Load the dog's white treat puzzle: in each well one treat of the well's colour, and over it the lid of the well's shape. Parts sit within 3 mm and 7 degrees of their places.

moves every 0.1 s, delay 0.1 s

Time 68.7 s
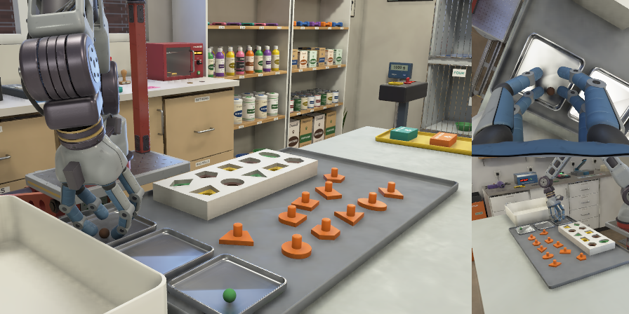C516 R452570416508594533597500477020t518482646i518518646m482518646r482481646e431447462

R500501499501500500500t500505500i500495500m500496500
Rt500505500i500495500m500496500r500504500
Rt500505500i500495500m500496500r500504500
Rm500496500
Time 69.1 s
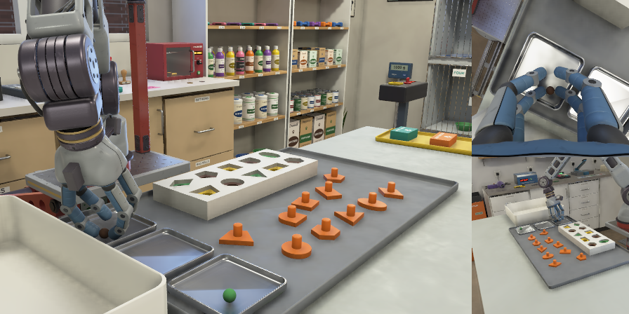C516 R452570415508594534597500477008t518489646i518512647m482514646r482485646e431448462

Rm500499500r500501500
R500501501t500502499i500496498m500496498r500504498
R500499501m500495498
R501492501500500500500t500503499i500496499m500494499r500505499
R503482503m500495499r500505499
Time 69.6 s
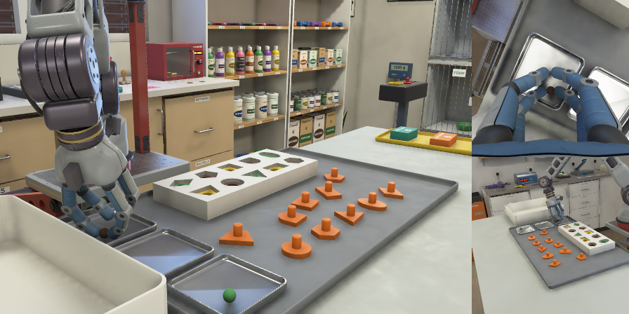C516 R452569416508594534597500477000t518492646i518508645m482513646r482486646e431447463

R510476511i500498500
R520475520
R530483530
R537491536500500500500
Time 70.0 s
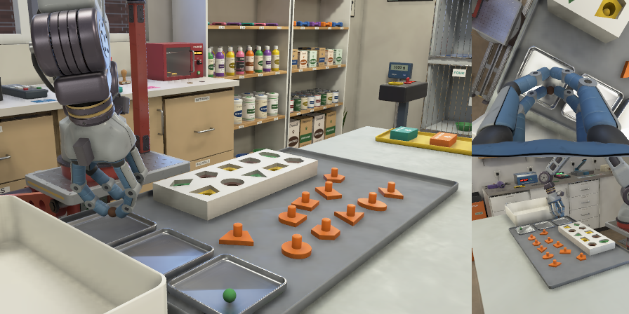C516 R458560421508594533597500477000t518493646i518507645m482513647r482486646e432442472

R539497539
R539499540
R540500540
R540500540
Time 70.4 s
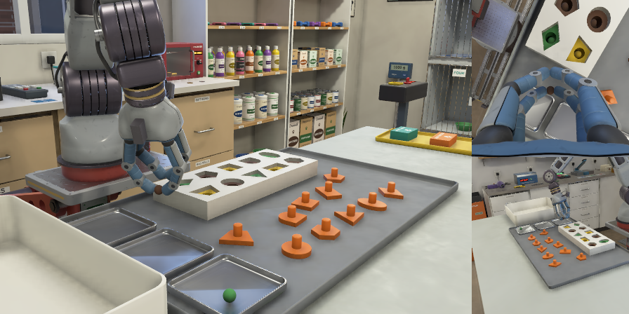C516 R474559438507594533597500477000t518493646i518507645m482513647r482486646e438438482

R540500540
R539500540
R539500540
R540500539
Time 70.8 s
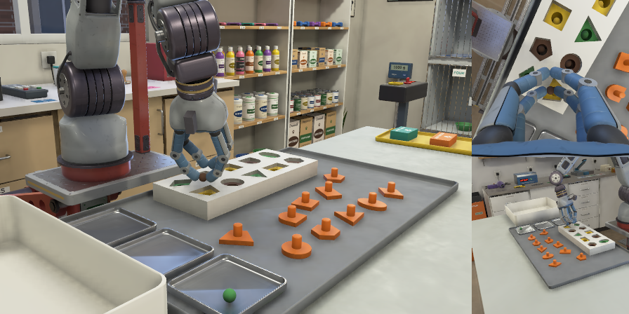C516 R491559455507594533597501477000t518493646i518507645m482513647r482486646e443437489

R540500540
R540500540
R539499540
R539500539
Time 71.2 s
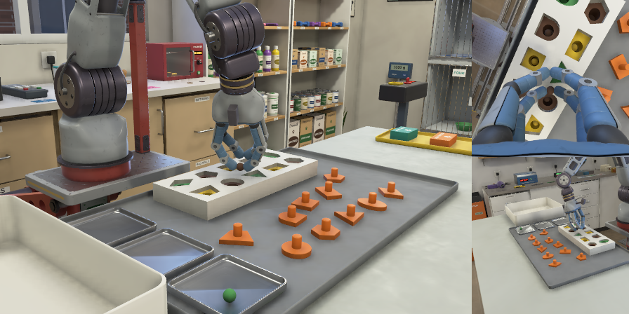C516 R508559471507594533597501477000t518493646i518507645m482513647r482486646e450437496

R540500539
R540500539
R537501538
R534503534
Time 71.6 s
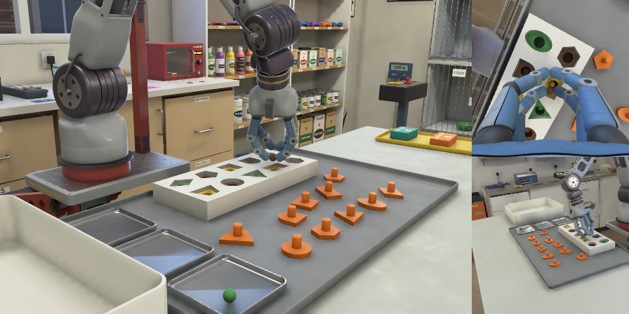C516 R524559488507594533597501477000t518493646i518507645m482513647r482486646e458438501

R523506523
R512508512
R504505504
hold
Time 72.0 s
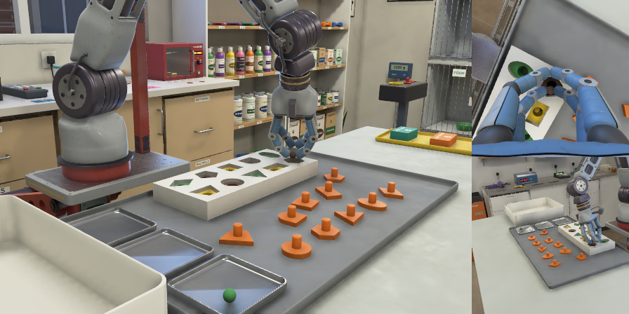C516 R532561496508594533597500477000t518493646i518507645m482513647r482486646e462440503

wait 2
Rt500499500i500500499m500496499r500504499
R500501499t500495500i500505500m500500499r500500499
Rt500490501i500511501m500505500r500496500
Rt500489501i500512502m500506500r500494500
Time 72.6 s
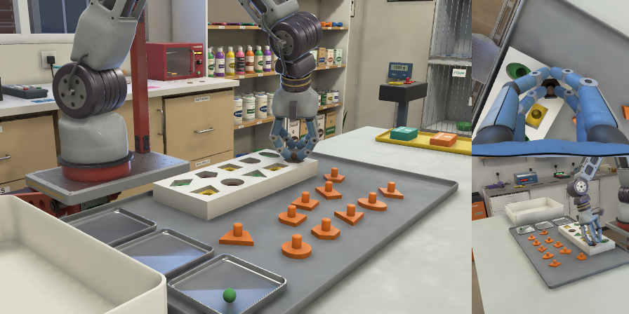C516 R533562496508594534597500477003t518490646i518509645m482513647r482486646e463440502

Rm500506500
hold
Rt500499500i500502500r500499500
hold
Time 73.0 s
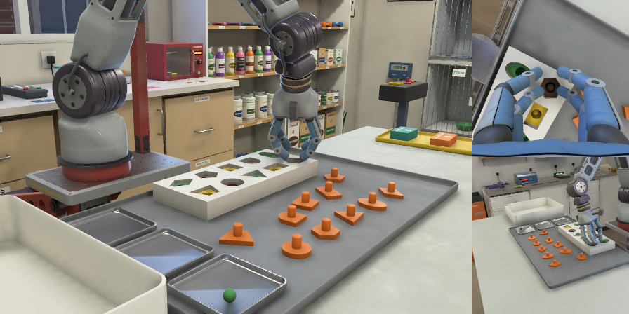C516 R533562496508594534597500477023t518480647i518519647m482519646r482481647e462440502

hold
hold
hold
hold
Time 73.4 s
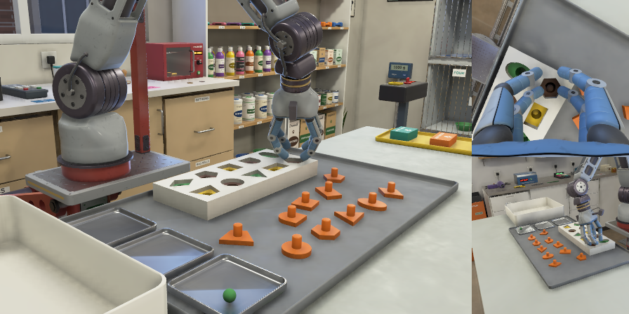C516 R533562496508594534597500477023t518480647i518519647m482520646r482481647e462440502

hold
hold
hold
hold
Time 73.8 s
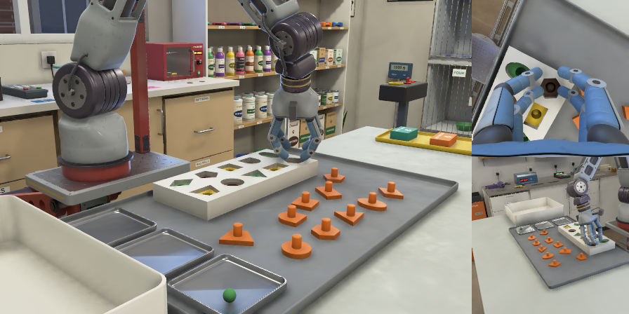C516 R533562496508594534597500477023t518480647i518519647m482520646r482481647e462440502

R498497496
R496494488
R493494473
R490496460
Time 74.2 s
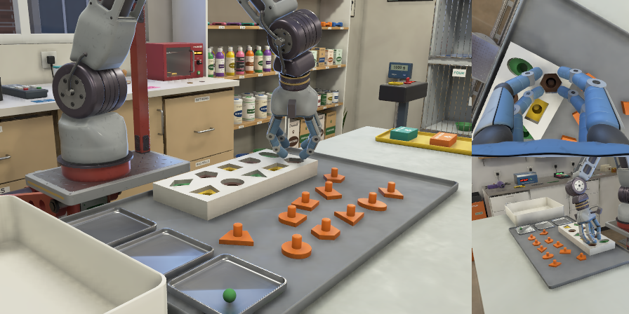C516 R531560491508594534597500477023t518480647i518519647m482520646r482481647e461440501

R487498452
R486500449
R486501448
R485500448
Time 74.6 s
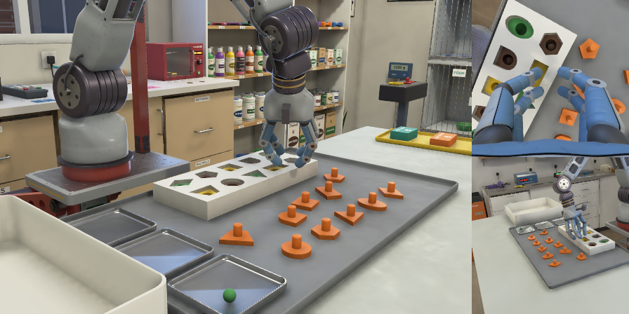C516 R525559470508594534597500477023t518480647i518519647m482520646r482481647e460442491

R485500448
R486500448
R486501448
R486500448
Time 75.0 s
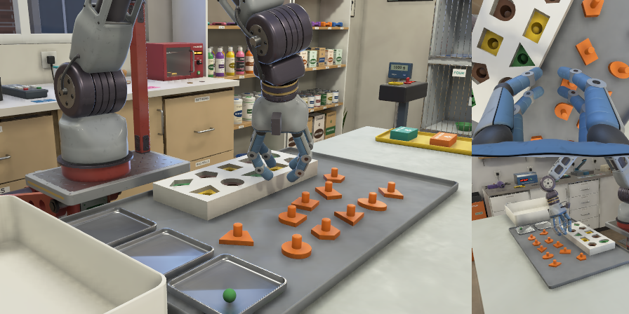C516 R519559448508594534597500477023t518480647i518519647m482520646r482481647e459446480

R486500448
R486500448
R486501448
R486501448
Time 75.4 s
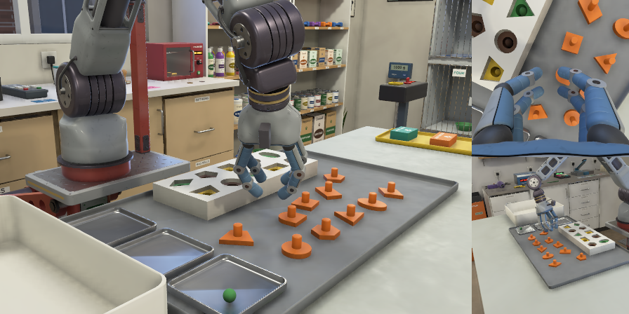C516 R513559426508594534597500477023t518480647i518519647m482520646r482481647e458452469

R486501449
R486500449
R486500448
R485501448
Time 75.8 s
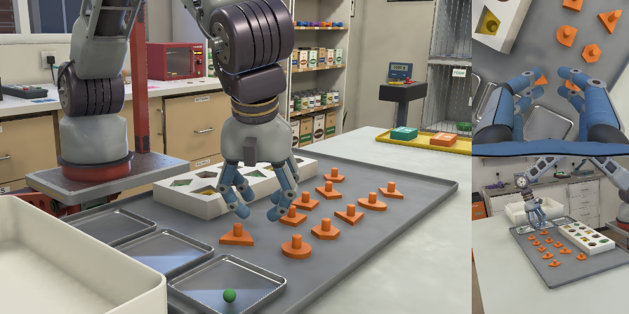C516 R508559405508594534597500477023t518480647i518519647m482520646r482481647e457461456

R485501448
R486501449
R487504450
R488507455
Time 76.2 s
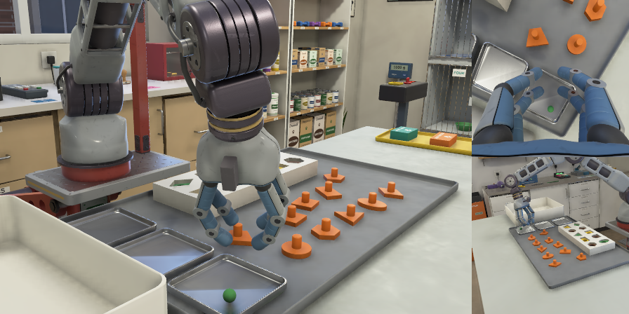C516 R502560383508594534597500477023t518480647i518519647m482520646r482481647e456475443

R491510468
R496511483
R499508494
hold
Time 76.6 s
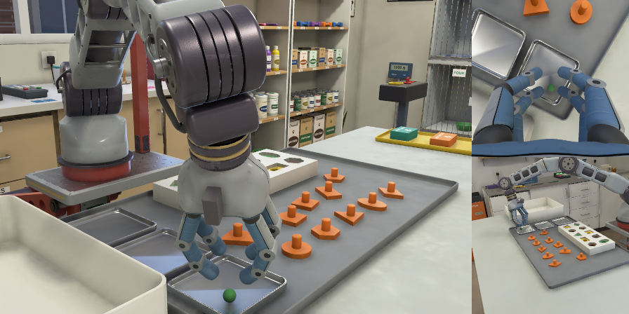C516 R499564374508594534597500477023t518480647i518519647m482520646r482481647e455484437

hold
R500507500
R500512500
R500515501
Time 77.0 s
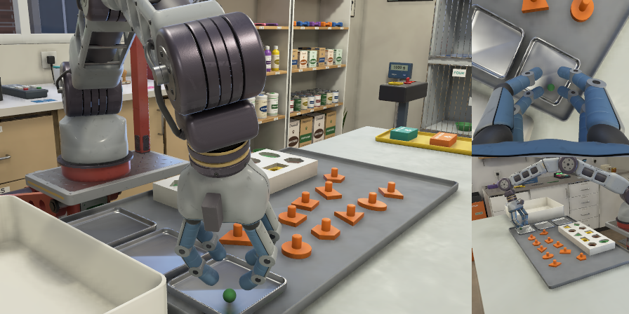C516 R499566374508594534597500477023t518480647i518519647m482520646r482481647e456485436

R500511501
R500507500
hold
hold
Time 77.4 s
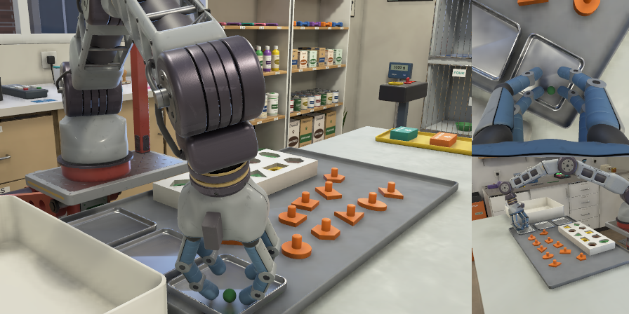C516 R499569374508594533597500477023t518480647i518519647m482520646r482481646e456486436

R501501500t500504500i500496500m500497500r500503500
Rt500505500i500495500m500495500r500504500
Rt500505500i500495500r500504500
Rt500505500i500495500m500495500r500504500
Rt500505500i500495500m500495500r500504500
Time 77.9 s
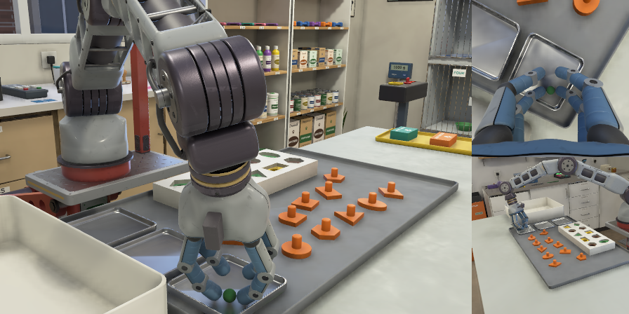C516 R499569374508594533597500477013t518486647i518514647m482516646r482484646e456486436

Rt500504500i500495500r500504500
Rt500503500m500495500r500504500
Rt500502499i500497499m500496499r500504499
Rt500502499i500496498m500495498r500505498
R500500500i500497498
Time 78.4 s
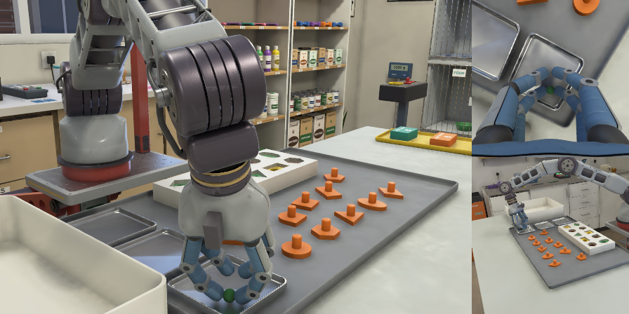C516 R499569374508594533597500477003t518491646i518509646m482513647r482486647e456486436

R500492501t500501499r500504498
R500483504
R502476515
R505476527
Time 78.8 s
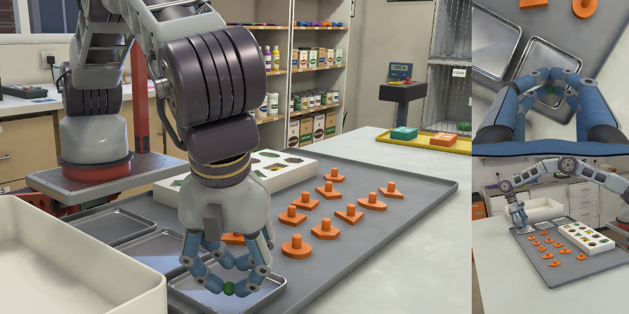C516 R499565376508594533597500477000t518492645i518507645m482513646r482486646e455481438

R507482541
R508491550
R509497555
R508499555
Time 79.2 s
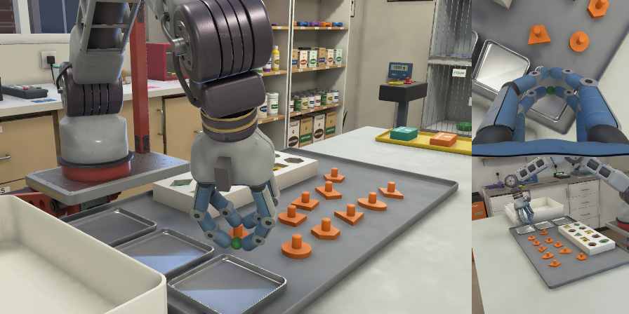C516 R502559393508594533597500477000t518492645i518507645m482513646r482486646e455465452

R508500555
R509499555
R509499554
R509499554
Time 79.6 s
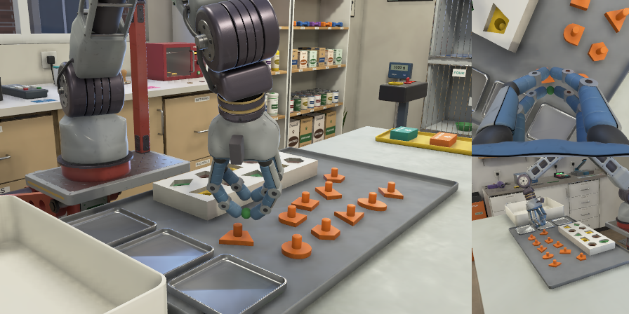C516 R506559416508594533597500477000t518492645i518507645m482513646r482486646e455453466

R509500555
R509500555
R508500555
R508499555
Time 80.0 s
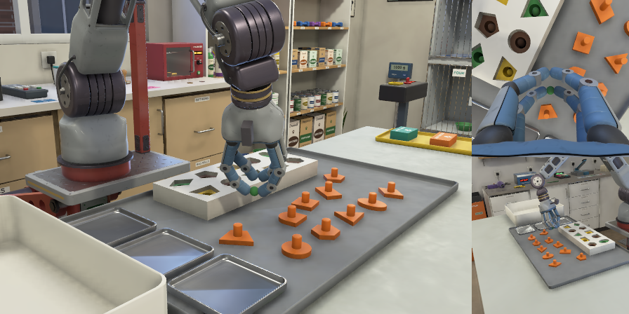C516 R510559439508594533597500477000t518492645i518507645m482513646r482486646e454445479

R509499555
R509500554
R509500554
R508500554
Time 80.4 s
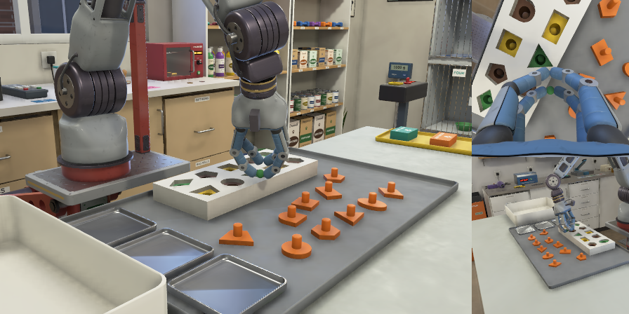C516 R513559462508594533597500477000t518492645i518507645m482513646r482486646e453439491

R509500555
R509500555
R509499554
R508500553
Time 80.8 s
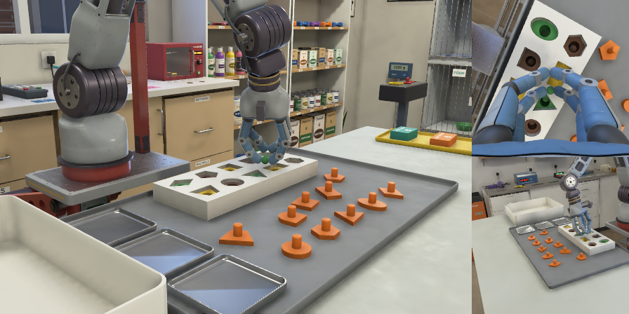C516 R517559485508594533597500477000t518492645i518507645m482513646r482486646e452436501

R508501551
R507504545
R505506530
R502507515
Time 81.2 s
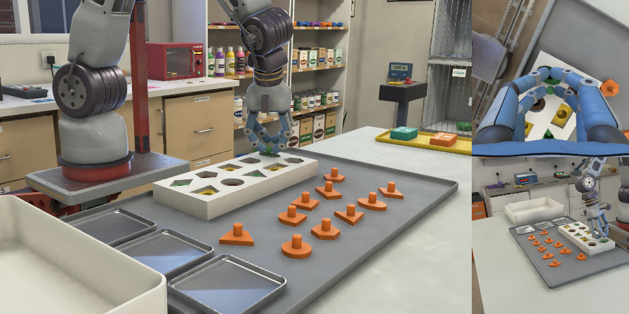C516 R520560505508594533597500477000t518492645i518507645m482513646r482486646e453435508

R501504505
hold
hold
hold
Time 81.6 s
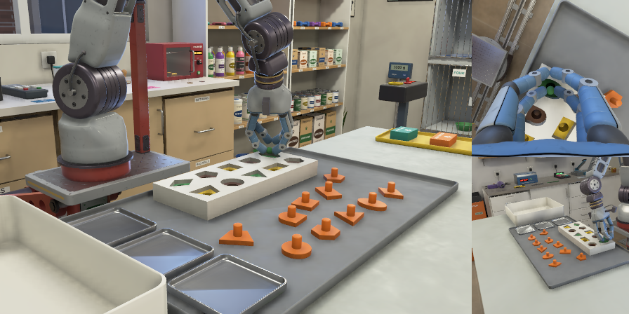C516 R520562507508594534597500477000t518492645i518507645m482513646r482486646e453435509

Rt500499500i500501500m500497499r500503499
R500500499t500495501i500506501m500501499r500500499
Rt500491501i500511502m500505500r500496500
Rt500490501i500511501m500506500r500495500
Ri500508501m500506501r500495501
Rm500503500
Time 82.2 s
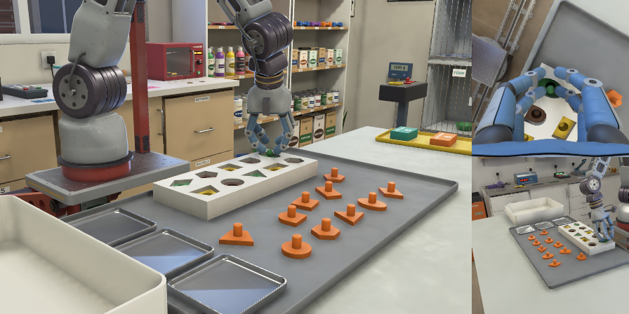C516 R520562507508594534597500477018t518482646i518517646m482517646r482483646e453435509

hold
hold
hold
hold
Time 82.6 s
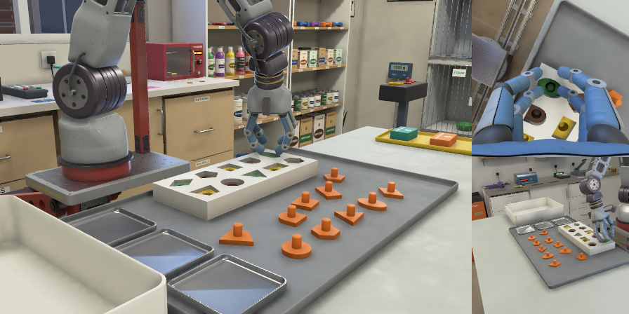C516 R520562507508594534597500477023t518481646i518519647m482519646r482481647e453435509

hold
hold
hold
hold
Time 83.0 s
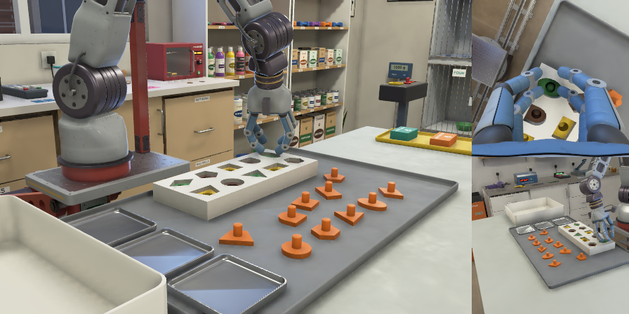C516 R520562507508594534597500477023t518481646i518519647m482519646r482481647e453435509

hold
R500495500t500498500i500502500m500502500r500498500
R498489499t500495500i500506500m500506500r500495500
R492487492502500501500t500491500i500509500m500509500r500491500
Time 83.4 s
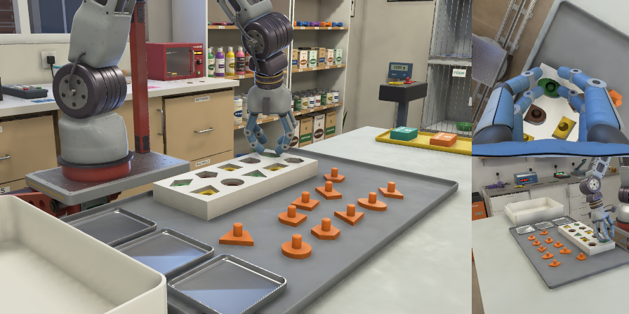C516 R520560507508594534597500477025t518480646i518520647m482520646r482480647e452435509

R486490483504499502500t500489500i500511500m500511500r500489500
R479493473507498503500t500489500i500512500m500512500r500488500
R473495467508497504500t500489500i500512500m500512500r500488500
R471497465509497504500t500489500i500512500m500512500r500488500
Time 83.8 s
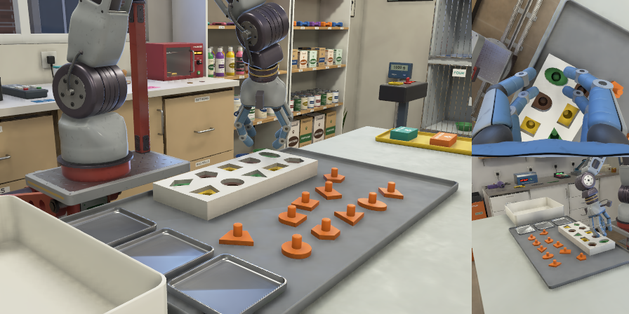C516 R513556499505591540598504479049t518467646i518532647m482532646r482468647e449434504

R473498468508497504500t500488500i500512500m500512500r500488500
R480502477505498503500t500490500i500511500m500511500r500489500
R488505486502499502500i500507500m500507500
hold
